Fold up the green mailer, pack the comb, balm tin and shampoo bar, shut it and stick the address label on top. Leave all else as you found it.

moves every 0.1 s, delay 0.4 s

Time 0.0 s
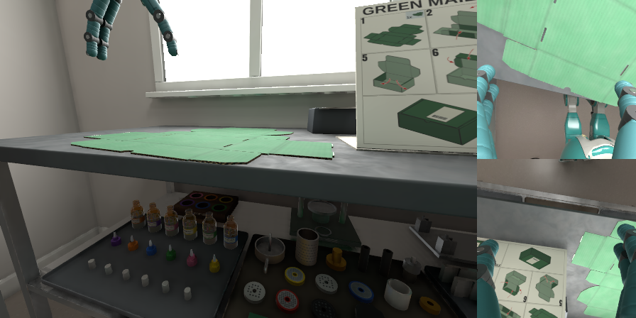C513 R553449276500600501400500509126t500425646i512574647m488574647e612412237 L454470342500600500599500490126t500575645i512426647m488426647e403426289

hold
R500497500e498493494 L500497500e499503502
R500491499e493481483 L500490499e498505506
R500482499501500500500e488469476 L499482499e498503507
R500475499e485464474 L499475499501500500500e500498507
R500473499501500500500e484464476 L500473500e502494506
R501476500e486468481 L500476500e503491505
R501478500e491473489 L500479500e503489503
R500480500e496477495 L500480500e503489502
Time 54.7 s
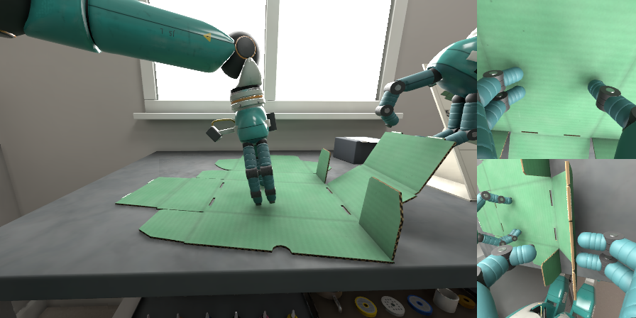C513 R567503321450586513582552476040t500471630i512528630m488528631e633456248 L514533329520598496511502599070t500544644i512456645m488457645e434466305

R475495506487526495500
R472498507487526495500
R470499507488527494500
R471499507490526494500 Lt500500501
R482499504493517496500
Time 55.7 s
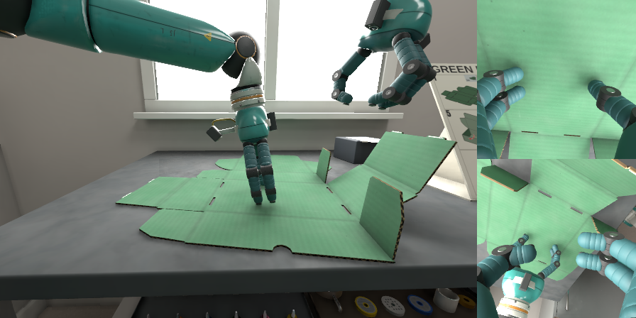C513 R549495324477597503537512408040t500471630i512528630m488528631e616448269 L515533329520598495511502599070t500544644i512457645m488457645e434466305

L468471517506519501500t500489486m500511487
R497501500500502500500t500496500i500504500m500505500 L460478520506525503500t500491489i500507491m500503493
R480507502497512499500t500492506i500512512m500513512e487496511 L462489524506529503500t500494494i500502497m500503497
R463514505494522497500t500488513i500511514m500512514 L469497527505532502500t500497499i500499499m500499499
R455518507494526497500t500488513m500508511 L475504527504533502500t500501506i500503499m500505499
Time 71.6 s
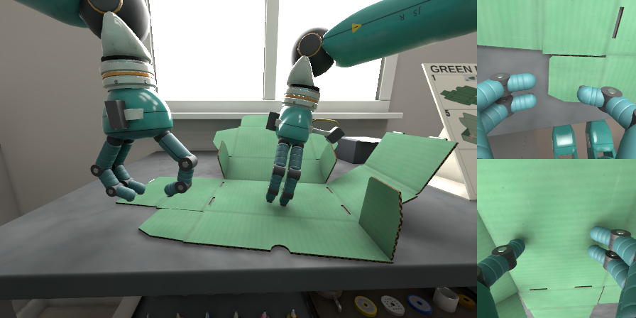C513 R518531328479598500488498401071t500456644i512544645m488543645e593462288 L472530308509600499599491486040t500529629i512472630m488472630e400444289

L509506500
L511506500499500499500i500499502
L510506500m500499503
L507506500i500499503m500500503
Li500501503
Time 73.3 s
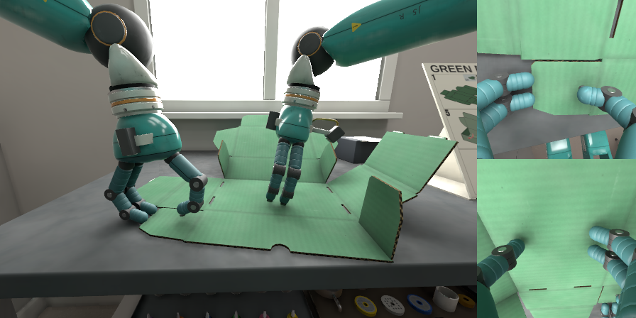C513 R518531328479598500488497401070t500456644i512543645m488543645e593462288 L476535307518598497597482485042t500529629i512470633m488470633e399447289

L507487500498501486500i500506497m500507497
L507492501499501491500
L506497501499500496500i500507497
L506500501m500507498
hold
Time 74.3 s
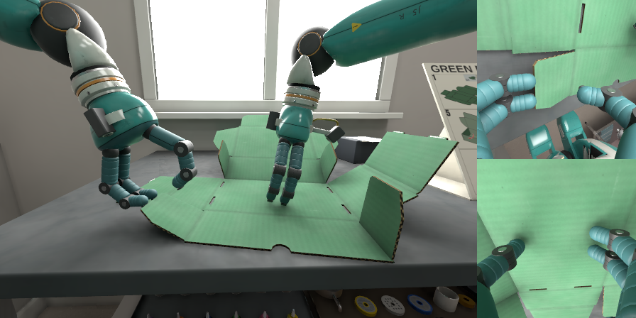C513 R518531328480598500488497401070t500456644i512543645m488543645e593462288 L477528307545589493588454487040t500529629i512473629m488472629e388450280

L513491500498501490500
L516491499498501492500e501499501
L518493499499500494500m500504502
L520496498i500501503m500502503
L521498498i500498504m500499504
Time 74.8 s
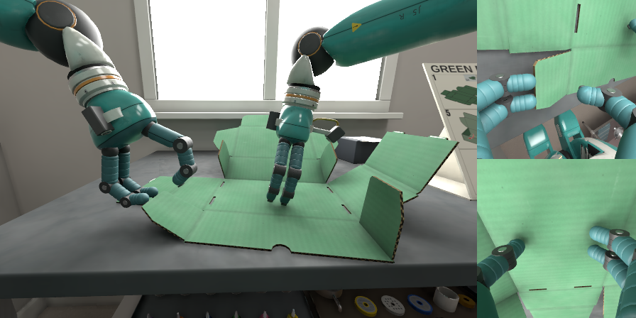C513 R519531328480598500488497401070t500456644i512543645m488543645e593462288 L478525307551585493585448488039t500529629i512473629m488473629e386451278

L524498498i500494505m500495506
L526499497i500491506m500492506
Ri500499503 L526502497i500489507m500489507
L525506498500500500500i500491504m500490505
L523506499501500502500i500498499m500494502
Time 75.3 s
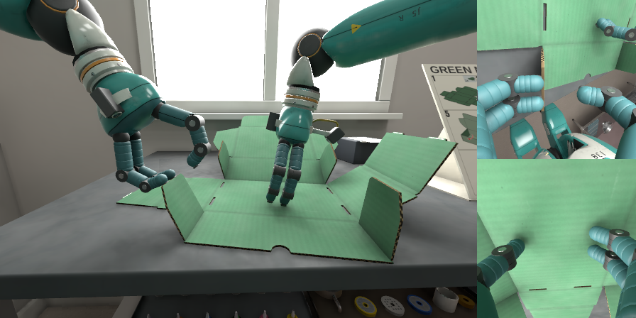C513 R518531328479598500488497401070t500456644i512543645m488543645e593462288 L485519306556582492582443488031t500529629i512481627m488481626e389449281

L520510499501500504500m500497500
L516513499501500506500e525496515
L513516500501500506500m500500499e523495513
L511518500501500506500m500501499e523496512
Ri500498504 L509518500501500506500m500501499e522498511
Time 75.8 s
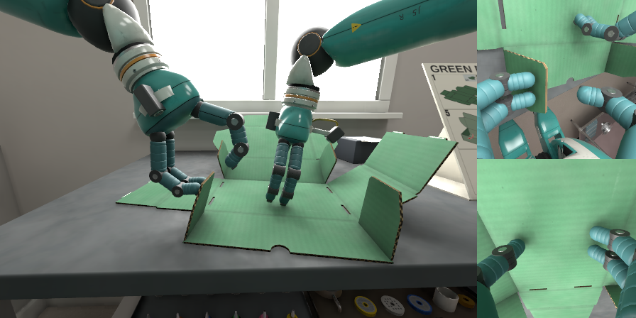C513 R518531328479598500488497401070t500456644i512543645m488543645e593462288 L498521304554584492583445487042t500529629i512471632m488469634e400448290

L508517500501500506500m500501499e520500510
L506514501500500504500m500501499
L504512501m500501499
L501505501500500501500
L498497501500500503500
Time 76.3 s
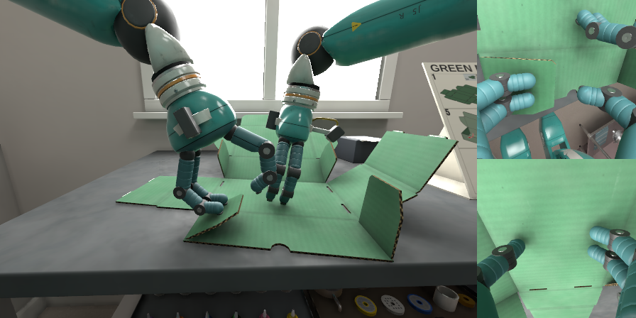C513 R518531328479598500488497401070t500456644i512543645m488543645e593462288 L504529303544590494589456486041t500529629i512472631m488470632e412447296

L494490502501500506500t500492501i500508501m500507501
Ri500498503 L490486503502500510500t500488500i500512500m500512500
L486489504502500513500t500489500i500512500m500512500
L483493504501500515500t500492500m500511500
L480498504501500515500t500495500i500505500m500505500
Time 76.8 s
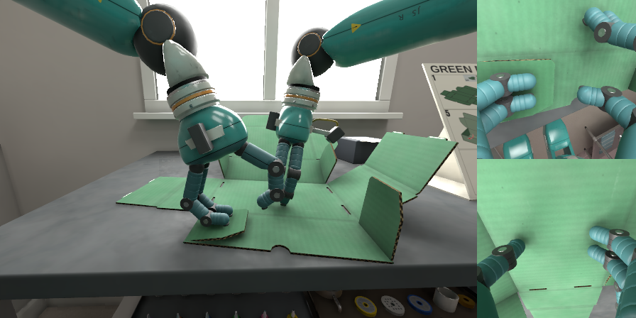C513 R518531328479598500488497401070t500456644i512543645m488543645e592462288 L504531303538592494591461486040t500529629i512472630m488472630e415445297

L479502505502500514500t500498500i500501500m500502500
L480504504510499512500t500502498i500504498m500503498e511481496
L481503503523498507500t500501498i500506498m500505498e510470490
L483500501531499503500t500499498i500506498m500506498e508476491
L490499500522499501500t500496501i500504501m500504501e505491497
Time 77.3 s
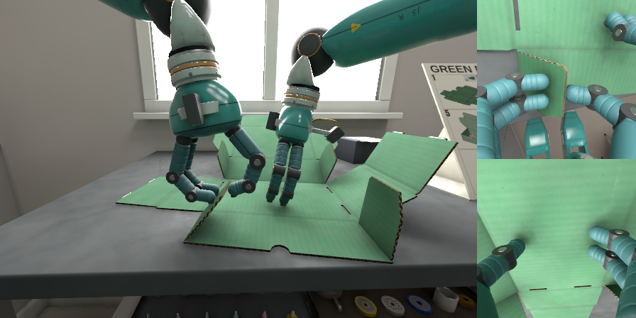C513 R518531328479598500488497401070t500456644i512543645m488543645e592462288 L495527304514599498598486485013t500516630i512485631m488486631e419438296

L497499501509499500500t500496502i500503502m500503502e503498500
Lt500496502i500503502m500503502
Lt500496501i500504501m500504501
Ri500498503 Lt500495500i500504500m500504500
Lt500499499i500501499m500501499
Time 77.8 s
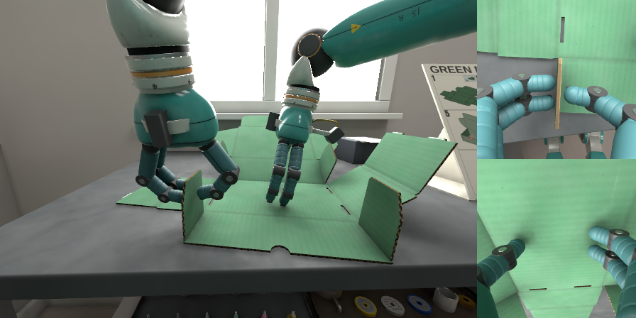C513 R518531328479598500488497401070t500456644i512543645m488543645e592462288 L486527306505594534599500485007t500515628i512491629m488491629e423429293

Lt500494496i500505497m500505497
Lt500489492i500509494m500509494
Lt500485489i500512492m500512492
hold
Lt500486490i500513492m500512492
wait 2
L500500501
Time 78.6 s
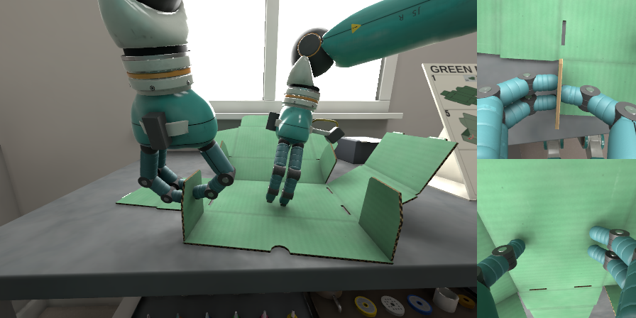C513 R518531328479598500488497401070t500456644i512543645m488543645e592462288 L486527306505594534599500486000t500510629i512495630m488495630e423429293

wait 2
L501499504493501501500
L501497507486501502500
Ri500498502 L501495512479500503500
L502495515474500504500
L503496518472500504500
Rt500500501 L503498520473500503500
Ri500498503 L504501521482500501500
L504504522493500500500
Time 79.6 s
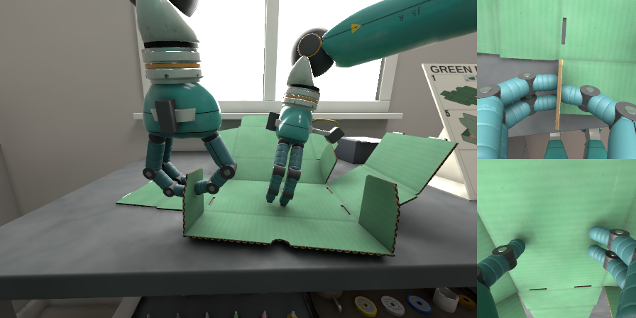C513 R518531328479598500488497401070t500456644i512543645m488543645e593462288 L487526308501599511599501485000t500510629i512495630m488495630e422431294

L503508523498500500500
L503512523499500501500
Rt500501500i500499504 L503516521499499501500
L502518518499499500500m500512495e512511506
L502518515
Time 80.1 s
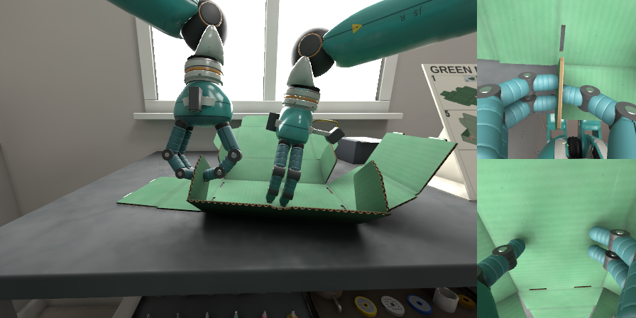C513 R518532328479598501488498401070t500456645i512543644m488543645e593462288 L488525316497598479599500485000t500510629i512495631m488495629e428441300

L501517511500500501500
L500513507i500514489
Rt500501499
hold
L500505502
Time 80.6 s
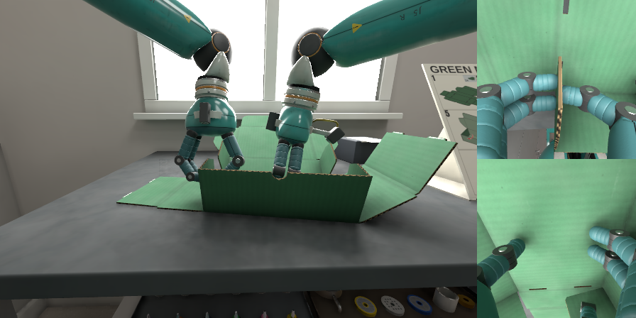C513 R518531328479598501488498401070t500456645i512543645m488543645e593462288 L490531325497597476599499485000t500509628i512495632m488494629e433446302

R501517500t500499500 L499500499
L499494494502499500500t500487492i500515488
L498491490
Ri500500504 L497490486502500500500
L497491485
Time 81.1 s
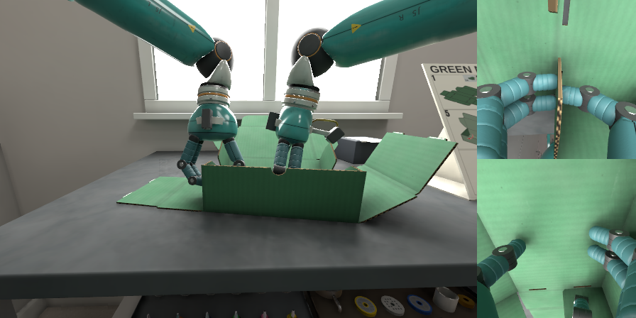C513 R518531328479598500488497401069t500457644i512543645m488543645e593462288 L490532325496597476599500485000t500509628i512494632m488494629e433446302

Rt500498501 L498493486501500500500t500490494i500511493m500509494
L499496490t500496498i500504498m500503498
L499499494t500500499i500499501m500499500
Ri500500503 L499500498t500502499i500497501m500497500
Rt500498500 L499497500t500503499i500496501m500496499
